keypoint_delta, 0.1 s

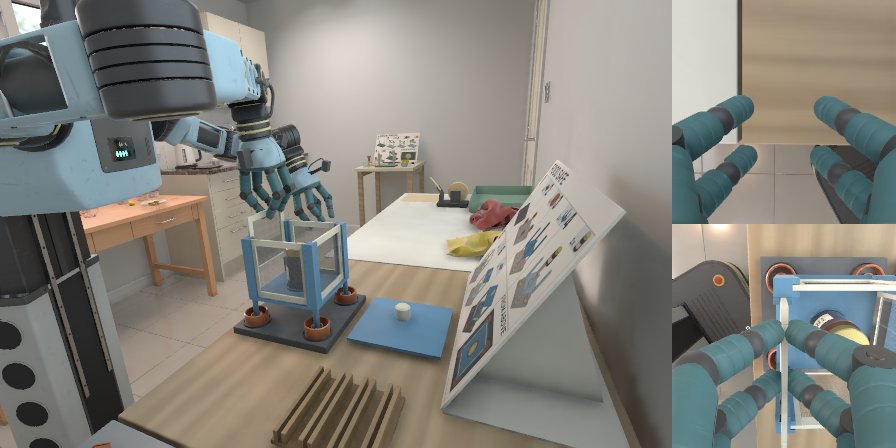R -133 139 655, 8 99 12, 92 -2 -40, 0, tips 19 -6 131, 19 8 131, -19 7 131, -19 -7 130. L -54 219 870, 36 92 -15, -41 1 -91, 36, tips 19 26 131, 19 -26 131, -19 -26 131, -19 26 131. Base. Camera 349, -2 26 96, 100 6 0

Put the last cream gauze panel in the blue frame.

R499530500501500500501500500t500516492i500476486m500476486r500521488 L500500500498500496502500504i500500500m500500500r500500500 B500500500
